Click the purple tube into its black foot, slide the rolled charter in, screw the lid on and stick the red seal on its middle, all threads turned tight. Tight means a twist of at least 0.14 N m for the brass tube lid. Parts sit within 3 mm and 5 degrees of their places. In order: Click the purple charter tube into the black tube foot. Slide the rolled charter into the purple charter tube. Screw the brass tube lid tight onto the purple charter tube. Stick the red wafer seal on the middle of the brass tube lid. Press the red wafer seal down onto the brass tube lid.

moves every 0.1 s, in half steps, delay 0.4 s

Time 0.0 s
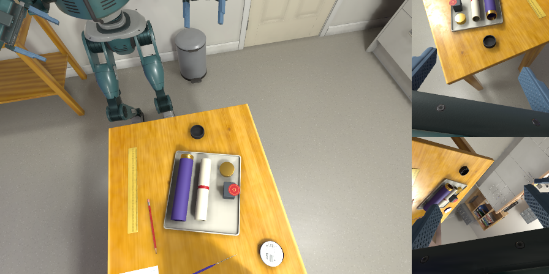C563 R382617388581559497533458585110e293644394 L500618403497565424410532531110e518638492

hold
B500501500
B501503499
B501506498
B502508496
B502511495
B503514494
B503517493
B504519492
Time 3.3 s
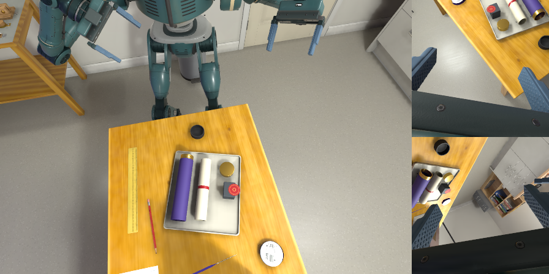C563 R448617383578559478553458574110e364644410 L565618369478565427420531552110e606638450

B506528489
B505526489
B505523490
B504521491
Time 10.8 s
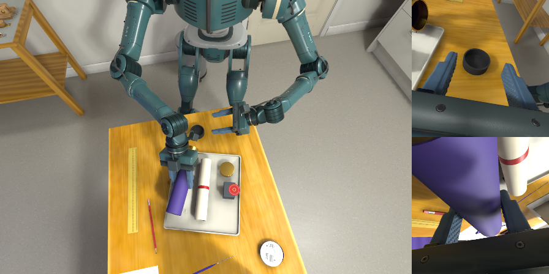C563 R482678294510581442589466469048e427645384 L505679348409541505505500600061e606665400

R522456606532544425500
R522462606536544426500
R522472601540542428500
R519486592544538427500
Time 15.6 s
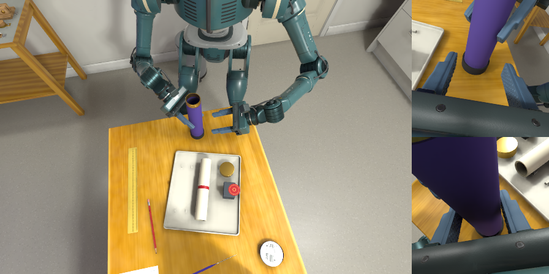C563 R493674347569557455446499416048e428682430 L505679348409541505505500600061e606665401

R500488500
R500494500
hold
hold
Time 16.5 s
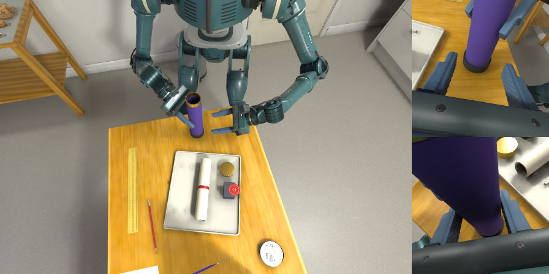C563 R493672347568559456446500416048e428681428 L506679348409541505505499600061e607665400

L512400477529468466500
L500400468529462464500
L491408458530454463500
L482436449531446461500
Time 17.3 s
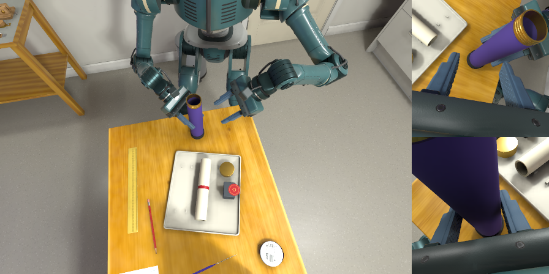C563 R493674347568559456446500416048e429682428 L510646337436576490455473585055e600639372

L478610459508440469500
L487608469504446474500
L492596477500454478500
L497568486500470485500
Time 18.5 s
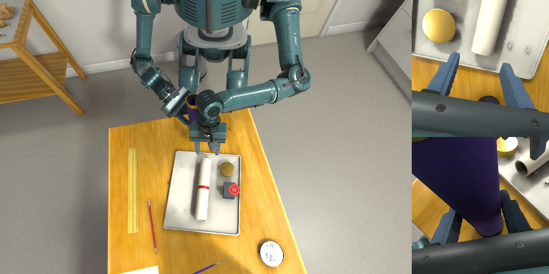C563 R493674347568559456446500416048e429682428 L501678318498597476400500509055e570638362

L492560482500504500500
L493560484
L497550486
L499532491
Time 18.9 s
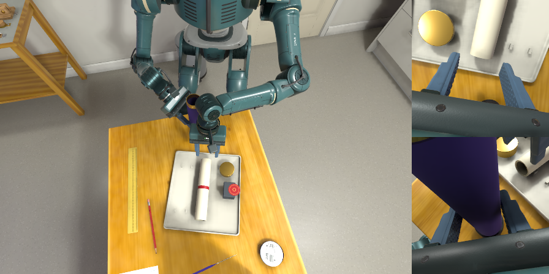C563 R493674347568559456446500416048e429682428 L500683316498597476401500510055e569640363

L500518496
hold
hold
hold
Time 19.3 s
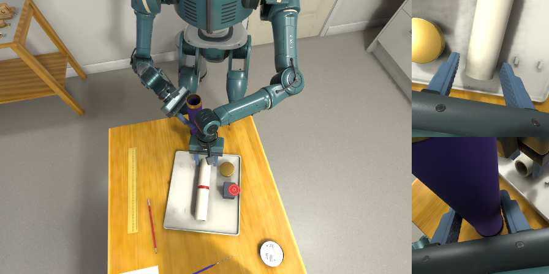C563 R493674347568559456446500416048e429682428 L499694313497597476401500512055e566643364

L500500500500500500497
L500500500500500500496
L500500500500500500497
hold
L500500500500500500497
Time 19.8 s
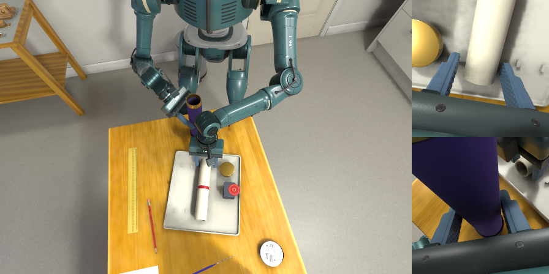C563 R493674347568559456446500416048e429682428 L499695313497597476401500512055e566644364

hold
L500500500500500500497
hold
L500500500500500500497
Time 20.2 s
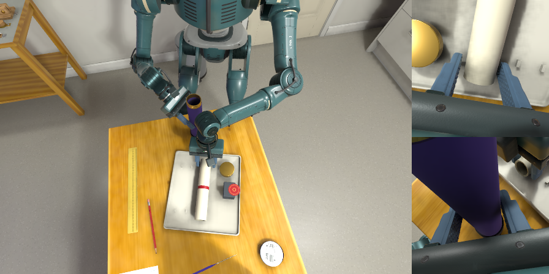C563 R493674347568559456446500416048e429682428 L499695313497597476401500512046e566644364

hold
L500500500500500500497
hold
hold
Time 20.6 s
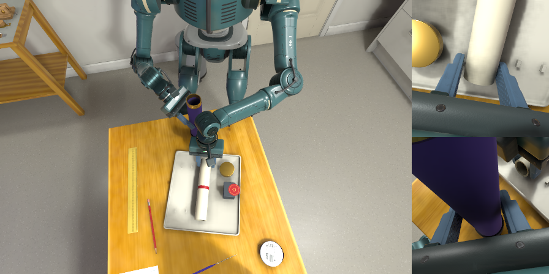C563 R493674347568559456446500416048e429682428 L499695313497597476401500512040e566644364

hold
L500492500499498502500
L499478502501498503500
L498452506507494509500
L493424512514484519500
L487402521520478525500
L484388530527472530500e505484493
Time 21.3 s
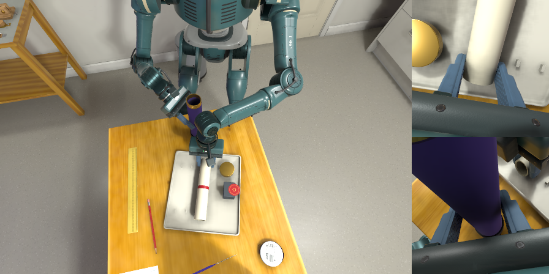C563 R493674347568559456446500416048e429682428 L499694313497597476401499511039e566643364

L481382537529470529500
L478382543530474527500
L478380545529476525500e499462487
L478380545529478520500e509438482
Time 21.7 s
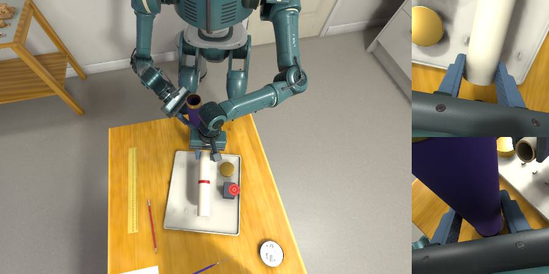C563 R493674347568559456446500416048e429682428 L497676316484598487401483497039e569639362

L479380547527480518500e514426482
L478378549529480518500e503436486
L478380549532482517500e499440491
L475382550532482517500e497438492
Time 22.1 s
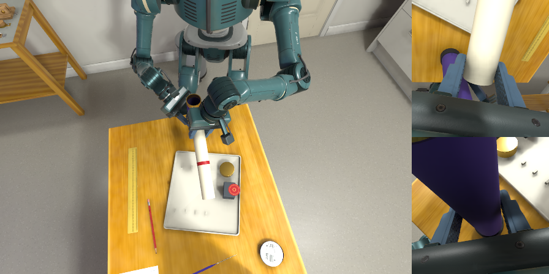C563 R493674347568559456446500416048e429682428 L492650326465594503410468471039e569630359

L475380552535480516500
L476380555539480516500
L476388555545480516500
L476398553553480517500
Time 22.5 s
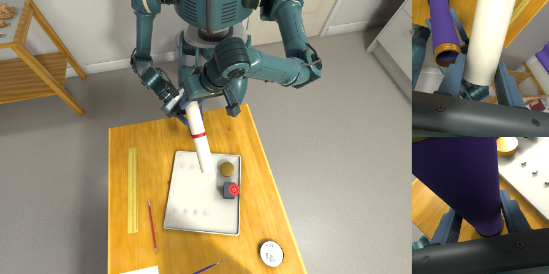C563 R493673347568559456446500416048e429681428 L487623336452586517421465450039e570616357

L479426546556480516500
L484464535552482515500
L490492524541488510500
L496510511526492506500
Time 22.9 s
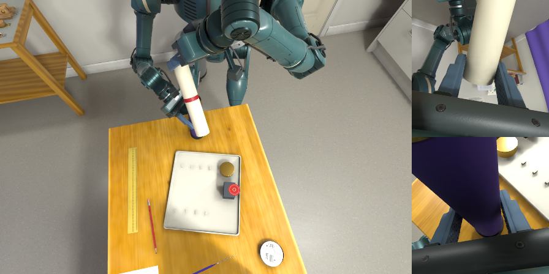C563 R493674347568559456446500416048e429681428 L482597349438571533434476428039e565609357

L499514504512496503500e503532503
L500508500504500501500
hold
hold
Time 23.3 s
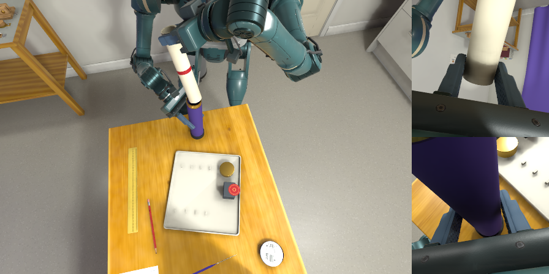C563 R493674347568559456446500416048e429681428 L479590356427551546445498416039e567616357

hold
L500502500
L501506498
L501508496
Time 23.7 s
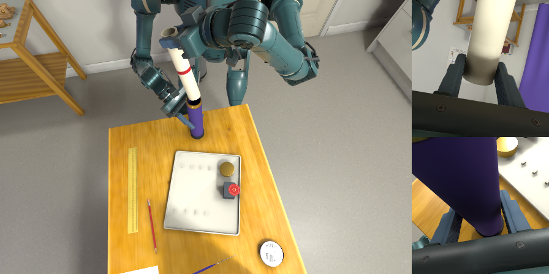C563 R493674347568559456446500416048e429681428 L478592356426548547446500416039e566618357

L501510498
L501510498
L501510498
L497510501
L497510503502500501500
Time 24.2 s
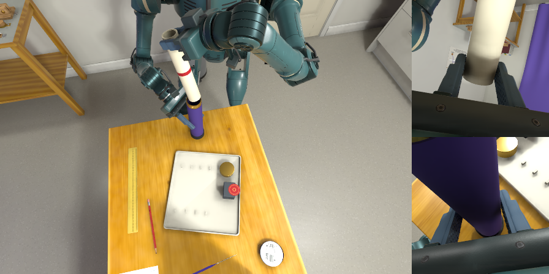C563 R493674347568559456446500416048e429681428 L479594355427548547446500416039e566619357

L497510503501500503500
L500510500501500503500
L503508497503500503500
L506506496505500504500
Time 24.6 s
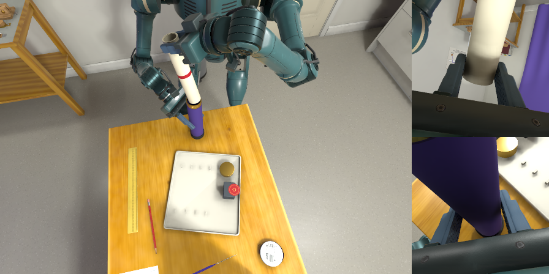C563 R493674347568559456446500416048e429681428 L478596356426548548446500416039e567621357

L508506497503500503500
L508506497503500503500
L509504495503500503500
L507504494503500503500
